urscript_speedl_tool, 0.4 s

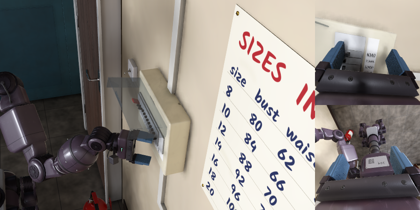R -652 653 815, 0 100 0, -95 0 -33, 94. L 19 895 902, 98 4 -20, -5 100 -2, 94. Camera 2227, 3 61 79, 100 -6 0

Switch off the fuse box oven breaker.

speedl(in_tool([0.000, 0.000, 0.000, 0.00, 0.00, 0.00]), a=5) # right
rq_move(0) # right
speedl(in_tool([-0.003, 0.011, 0.001, 0.01, 0.00, 0.00]), a=5) # left
rq_move(0) # left
